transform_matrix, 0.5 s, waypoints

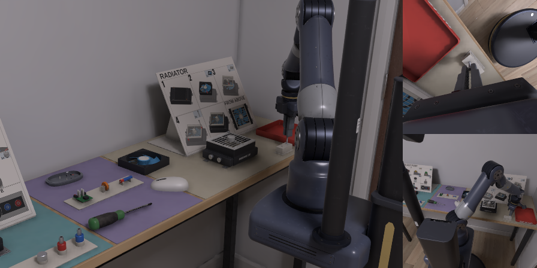R 349 -395 68, 0 1 -100, -90 44 0, 8. Base. Camera -452 1210 692, 56 -76 -34, -80 -60 3
matrix: -0.441 -0.898 -0.002 0.349 -0.898 0.441 0.007 -0.395 -0.005 0.005 -1.000 0.068; gripper: 0.008
base: 0.000 0.000 0.000

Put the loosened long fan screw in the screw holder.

matrix: -0.441 -0.897 -0.002 0.350 -0.897 0.441 0.007 -0.394 -0.005 0.005 -1.000 0.055; gripper: 0.000
